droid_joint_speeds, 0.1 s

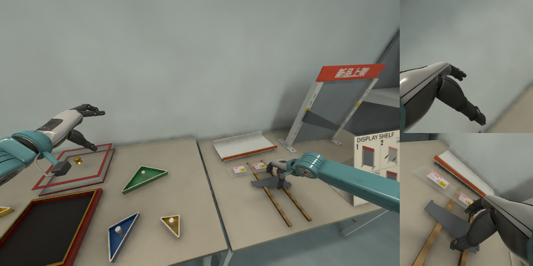R joints 27 72 -38 102 46 -50 44, 482 -447 45, -5 0 -100, 98 -18 -5, 78, tips 15 1 124, 21 94 126, 4 94 125. L joints 54 60 -36 126 25 -48 51, 582 231 353, 68 -19 -71, -68 18 -71, 96, tips 15 12 123, 21 -106 124, 4 -106 125. Torso joints 277. Base. Head -12 35. Camera 166 -18 589, 80 -17 -57, -21 -98 0

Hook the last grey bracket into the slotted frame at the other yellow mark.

[-0.02, -0.09, -0.03, -0.11, -0.07, 0.06, -0.03, 0.18, 0.000, 0.000, 0.000, 0.000, 0.000, 0.000, 0.000, 0.000, 0.000, 0.00, 0.00, 0.00, 0.00, 0.00, 0.00, 0.00, 0.00, 0.000, 0.000, 0.000, 0.000, 0.000, 0.000, 0.000, 0.000, 0.000, 0.000, 0.000, 0.000, 0.00, 0.00, 0.00]
